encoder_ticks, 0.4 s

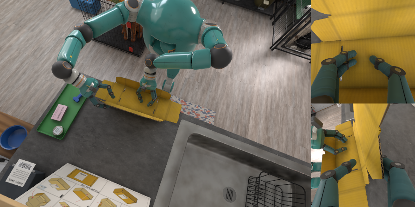R joints 105 53 -51 58 -60 87 -136, 634 -100 115, -4 71 -71, 98 -12 -18, 32, tips 0 -25 145, 12 24 147, -12 25 147. L joints 142 46 -106 115 -104 72 8, 532 48 22, 55 10 -83, -1 -99 -13, 30, tips 0 24 145, 12 -24 147, -12 -23 147. Torso joints 393. Base. Camera 862 174 829, -39 -8 -92, -37 92 8
3248,2650,1472,2713,1362,3034,501,32,0,-25,145,12,24,147,-12,25,147,3658,2573,836,3353,864,2864,2145,30,0,24,145,12,-24,147,-12,-23,147,393,0,0,2048

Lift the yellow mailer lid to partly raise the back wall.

3153,2768,1537,2971,1380,2987,346,30,0,-25,145,12,19,146,-12,24,147,3647,2564,829,3346,863,2860,2146,42,0,37,148,12,-24,147,-12,-22,147,394,0,0,2048
